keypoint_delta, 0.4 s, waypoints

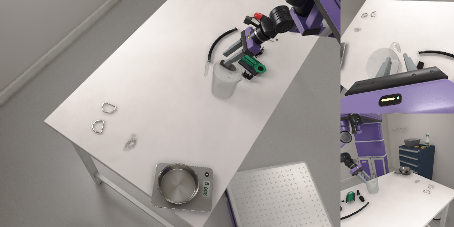R 247 1032 873, -63 77 -4, 2 7 100, 41. Camera 1187, 1 86 51, 100 -1 0

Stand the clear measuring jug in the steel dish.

R494517499499500496499501505
